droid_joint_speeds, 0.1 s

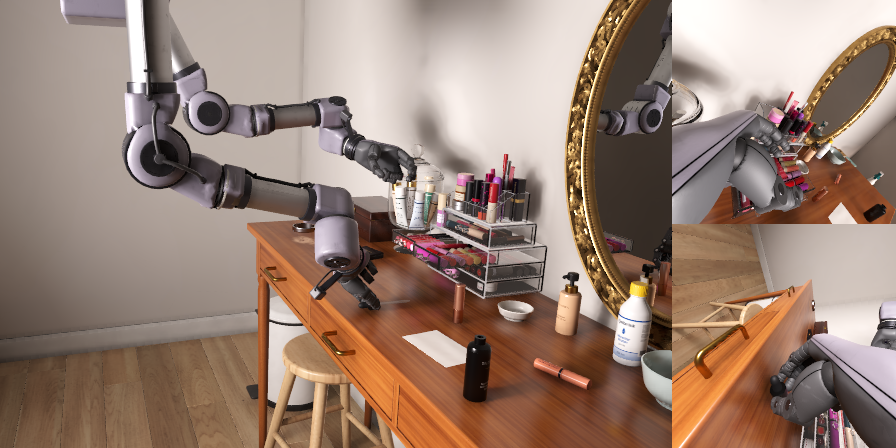R joints -6 0 83 53 -49 -131, 437 -155 18, 67 1 -74, -1 100 0, 16, tips 15 31 124, 22 63 126, 5 62 125, -11 40 62, -27 38 56. L joints 20 -1 76 64 -64 2, 575 41 236, -15 -90 -41, -99 17 0, 50, tips 15 -14 124, 23 -80 125, 5 -79 126, -11 -40 66, -27 -37 59. Torso joints 765. Base. Camera -51 -1176 447, 36 90 -24, 93 -36 4

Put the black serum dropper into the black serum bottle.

[-0.18, -0.02, 0.52, -0.28, -0.21, 0.43, 0.98, -0.002, -0.017, 0.006, 0.000, 0.010, 0.001, 0.000, 0.010, 0.003, 0.000, 0.005, -0.018, 0.000, 0.000, 0.000, 0.00, 0.00, 0.00, 0.00, 0.00, 0.00, 0.47, 0.000, 0.000, 0.000, 0.000, 0.000, 0.000, 0.000, 0.000, 0.000, 0.000, 0.000, 0.000, 0.000, 0.000, 0.000, 0.000, 0.000, 0.000, 0.00]
